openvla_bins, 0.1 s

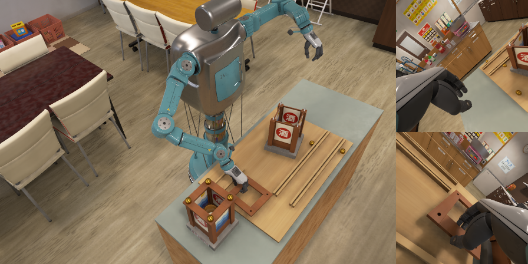R 203 265 1441, 12 69 71, 69 45 -56, 26, tips 15 20 125, 21 61 125, 4 62 126. L 605 -400 1602, 9 68 73, -73 -46 52, 19, tips 15 -30 124, 21 -64 125, 4 -64 125. Base. Camera 2101, -10 -68 -73

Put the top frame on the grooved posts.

128 128 128 128 128 128 30 128 128 128 128 128 128 128 128 128 128 128 128 128 128 128 51 128 128 128 128 128 128 128 128 128 128 128 128
